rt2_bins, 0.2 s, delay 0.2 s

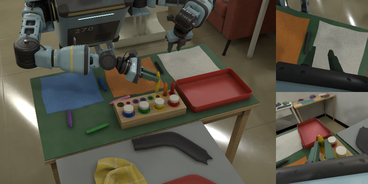R 596 133 905, 37 85 -37, 92 -38 5, 15. L 387 316 870, -34 0 -94, 1 100 -1, 37. Base. Camera 1518 -305 1731, -70 27 -67, 35 94 1

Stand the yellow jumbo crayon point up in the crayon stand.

0 128 128 120 129 128 128 233 128 128 128 128 128 128 170 128 128 128
